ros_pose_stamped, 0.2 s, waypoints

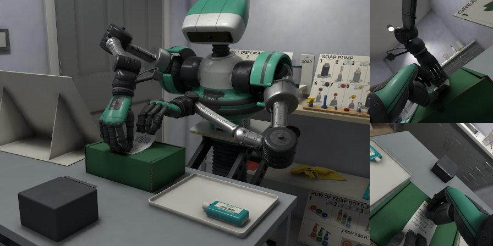R 586 18 96, -23 5 -97, 95 23 -21, 3, tips 15 36 125, 21 55 124, 4 55 124, -12 57 121, -28 60 110. L 505 5 117, 75 4 -66, -66 2 -75, 20, tips 15 -27 124, 20 -62 125, 4 -63 125, -12 -63 121, -27 -63 109. Base. Camera 1253 696 408, -78 -57 -25, -59 81 2
right_pose: {position: {x: 0.5858, y: 0.0185, z: 0.0962}, orientation: {x: -0.620, y: -0.776, z: 0.052, w: 0.106}}
right_gripper: {position: 0.0035}
right_thumb: {thumb_x: 0.0150, thumb_y: 0.0364, thumb_z: 0.1247}
right_index: {index_x: 0.0209, index_y: 0.0551, index_z: 0.1244}
right_middle: {middle_x: 0.0041, middle_y: 0.0545, middle_z: 0.1239}
right_ring: {ring_x: -0.0124, ring_y: 0.0570, ring_z: 0.1212}
right_little: {little_x: -0.0277, little_y: 0.0603, little_z: 0.1096}
left_pose: {position: {x: 0.5050, y: 0.0045, z: 0.1167}, orientation: {x: -0.644, y: 0.646, z: -0.272, w: 0.307}}
left_gripper: {position: 0.0203}
left_thumb: {thumb_x: 0.0154, thumb_y: -0.0270, thumb_z: 0.1239}
left_index: {index_x: 0.0205, index_y: -0.0619, index_z: 0.1252}
left_middle: {middle_x: 0.0038, middle_y: -0.0627, middle_z: 0.1253}
left_ring: {ring_x: -0.0125, ring_y: -0.0629, ring_z: 0.1213}
left_little: {little_x: -0.0274, little_y: -0.0630, little_z: 0.1094}
base: {forward: 0.0000, left: 0.0000, turn_left: 0.000}

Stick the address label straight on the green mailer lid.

right_pose: {position: {x: 0.5840, y: 0.0173, z: 0.0882}, orientation: {x: -0.619, y: -0.776, z: 0.051, w: 0.109}}
right_gripper: {position: 0.0082}
right_thumb: {thumb_x: 0.0151, thumb_y: 0.0364, thumb_z: 0.1247}
right_index: {index_x: 0.0209, index_y: 0.0591, index_z: 0.1263}
right_middle: {middle_x: 0.0041, middle_y: 0.0605, middle_z: 0.1269}
right_ring: {ring_x: -0.0125, ring_y: 0.0581, ring_z: 0.1220}
right_little: {little_x: -0.0276, little_y: 0.0603, little_z: 0.1096}
left_pose: {position: {x: 0.4870, y: 0.0037, z: 0.1167}, orientation: {x: -0.644, y: 0.646, z: -0.272, w: 0.307}}
left_gripper: {position: 0.0240}
left_thumb: {thumb_x: 0.0153, thumb_y: -0.0241, thumb_z: 0.1242}
left_index: {index_x: 0.0212, index_y: -0.0625, index_z: 0.1248}
left_middle: {middle_x: 0.0038, middle_y: -0.0623, middle_z: 0.1255}
left_ring: {ring_x: -0.0125, ring_y: -0.0640, ring_z: 0.1213}
left_little: {little_x: -0.0274, little_y: -0.0660, little_z: 0.1094}
base: {forward: 0.0003, left: -0.0009, turn_left: 0.001}
